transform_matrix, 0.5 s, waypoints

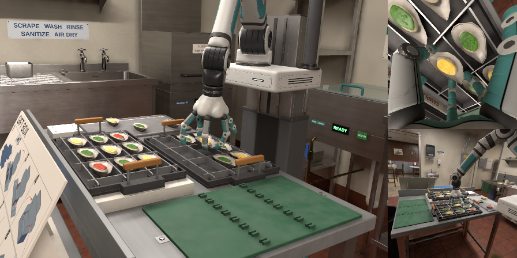R 499 255 46, -1 -10 -100, 24 97 -10, 64, tips 0 -60 146, 111 -36 129, 19 26 148, -17 23 148, -69 -22 147. Base. Camera 1187 1079 377, -59 -77 -26, -80 60 3
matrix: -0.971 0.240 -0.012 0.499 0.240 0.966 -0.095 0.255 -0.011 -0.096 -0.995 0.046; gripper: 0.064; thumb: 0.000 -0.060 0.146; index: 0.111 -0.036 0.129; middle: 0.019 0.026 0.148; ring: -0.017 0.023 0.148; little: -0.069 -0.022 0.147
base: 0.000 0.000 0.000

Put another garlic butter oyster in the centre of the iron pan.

matrix: -0.972 0.234 0.011 0.498 0.231 0.968 -0.099 0.254 -0.033 -0.094 -0.995 0.037; gripper: 0.049; thumb: 0.000 -0.051 0.146; index: 0.112 -0.037 0.129; middle: 0.013 0.020 0.145; ring: -0.010 0.016 0.145; little: -0.068 -0.022 0.147
